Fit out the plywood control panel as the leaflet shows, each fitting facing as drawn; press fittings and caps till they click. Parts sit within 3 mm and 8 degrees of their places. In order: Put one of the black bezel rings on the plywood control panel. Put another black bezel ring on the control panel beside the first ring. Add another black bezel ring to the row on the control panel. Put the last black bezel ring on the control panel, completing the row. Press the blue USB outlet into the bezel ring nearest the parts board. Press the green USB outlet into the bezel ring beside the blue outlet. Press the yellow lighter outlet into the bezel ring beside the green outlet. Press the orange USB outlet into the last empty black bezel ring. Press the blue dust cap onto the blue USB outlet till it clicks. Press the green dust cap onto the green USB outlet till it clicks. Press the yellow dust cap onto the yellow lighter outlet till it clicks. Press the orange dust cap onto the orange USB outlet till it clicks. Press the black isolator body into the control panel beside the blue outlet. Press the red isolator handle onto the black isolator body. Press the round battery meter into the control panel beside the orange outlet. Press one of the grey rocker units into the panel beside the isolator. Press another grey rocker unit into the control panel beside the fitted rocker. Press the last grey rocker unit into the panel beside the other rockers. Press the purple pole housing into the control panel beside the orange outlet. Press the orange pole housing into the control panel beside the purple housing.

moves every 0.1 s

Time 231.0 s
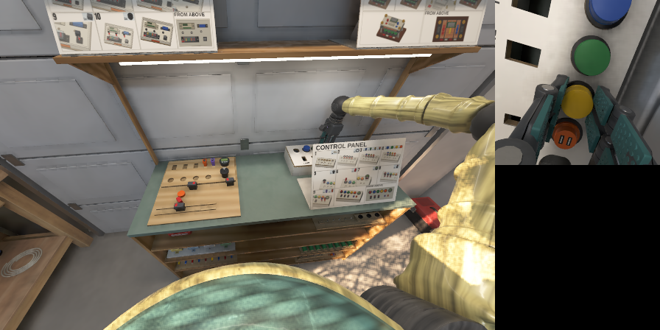C545 R610644437500600500490500599033e643547329 E490544

R499500500
hold
R499500500500500500500
hold
hold
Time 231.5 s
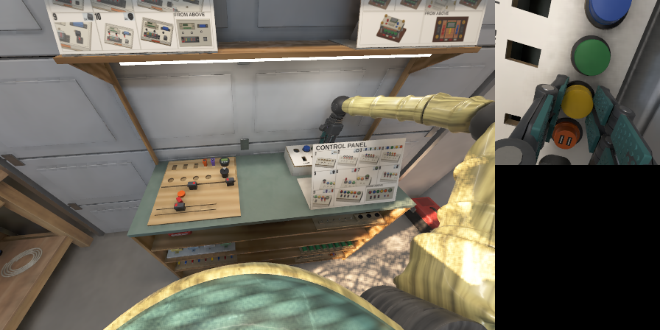C545 R610644437500600499490501599033e643547329 E490544

hold
R499500500501500500514
hold
hold
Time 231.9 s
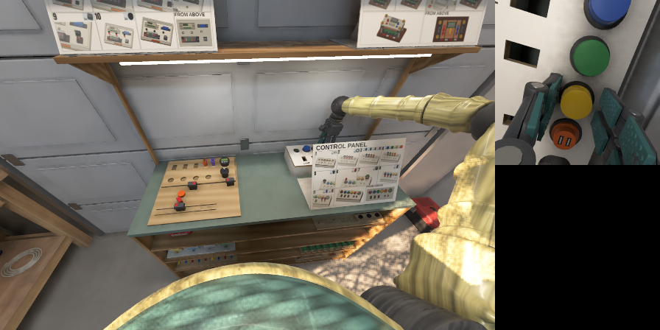C545 R610644437500600500490500599047e643547329 E490544

R500499499500500500500
R500497499
R499491499
R497486499
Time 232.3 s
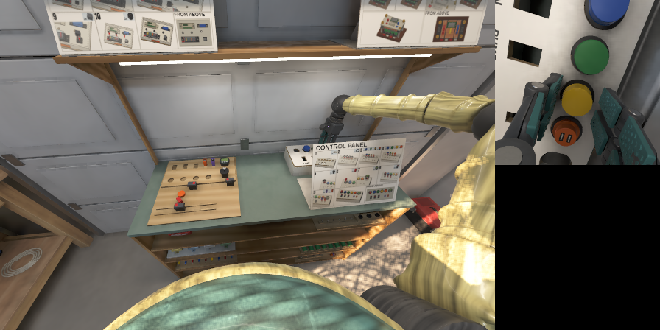C545 R610642437500600500490500599047e643546328 E490544

R487485495500498500500
R473489490500496500500
R460493486500493500500e498493499
R451496482500490500500e496494502
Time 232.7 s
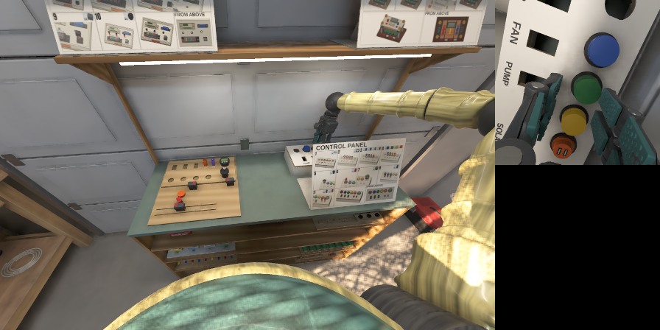C545 R597638433500600500482500598047e643543328 E490544

R447497481500489500500e492492505
R446498481500489500500e489492508
R446499480499489500500e488493509
R446500480499489501500
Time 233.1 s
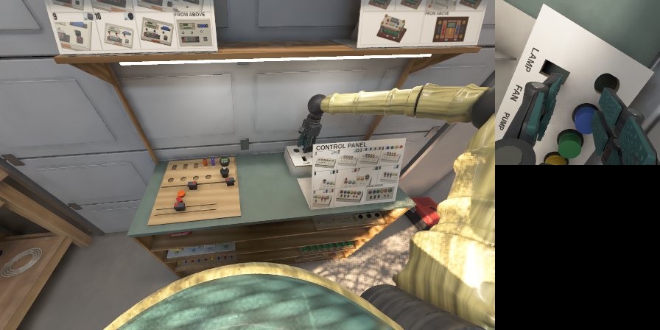C545 R574638425501600500466500594047e639540331 E490544

R447501481500489501500
R446501481500489501500e482493513
R446501480500489500500e480495515
R447502480499489500500e478494516
